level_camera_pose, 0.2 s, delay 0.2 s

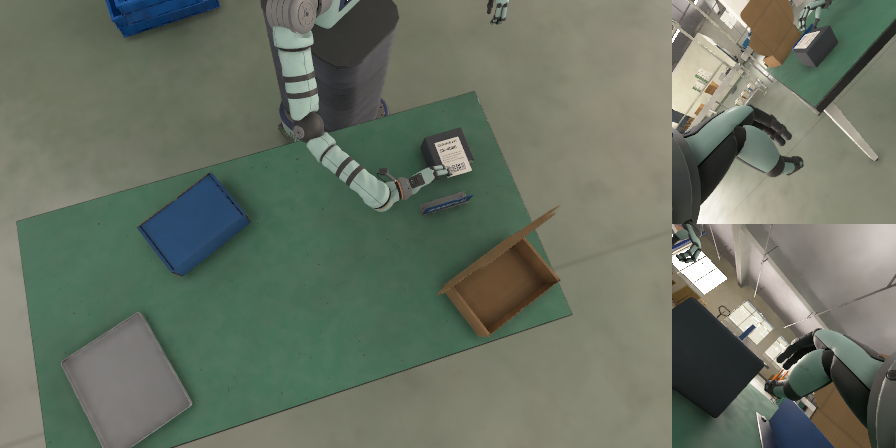R 311 1179 447, 78 57 25, 55 -82 17, 28, tips 13 19 105, 18 60 105, 3 60 105. L 485 1122 948, 2 100 -8, -24 8 97, 27, tips 13 -19 104, 17 -59 105, 4 -59 105. Base. Camera 1259, 0 97 25, 100 0 0
R578795362578557525555418517028t500500500i500500500m500500500 L621781487502600492476508597027t500500500i500500500m500500500 B500500500

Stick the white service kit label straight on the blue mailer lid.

R584795364578557524555418517028t500499499 Lm500501500
